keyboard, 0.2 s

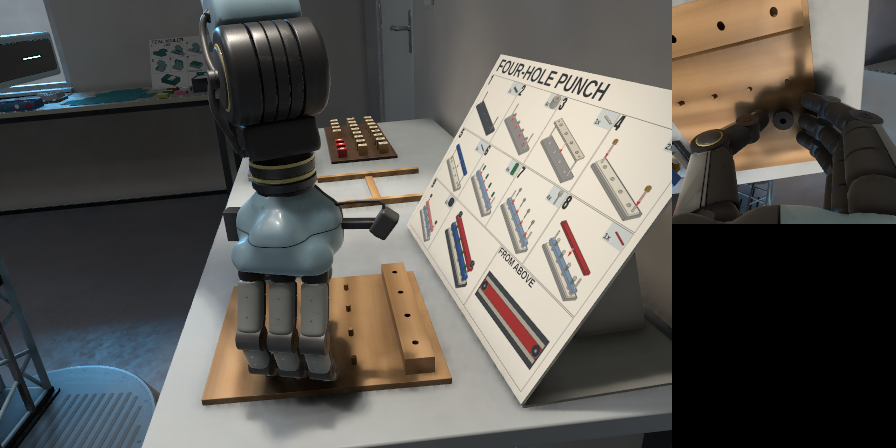R -58 329 446, 1 100 0, -21 0 -98, 40, tips 0 -33 176, 30 31 178, 0 30 178, -30 30 177. Base. Camera 360, -3 40 91, 100 8 0

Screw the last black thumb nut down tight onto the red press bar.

> x6 thumb 0 5 0 index 0 -4 0 middle 0 -4 0 ring 0 -4 0
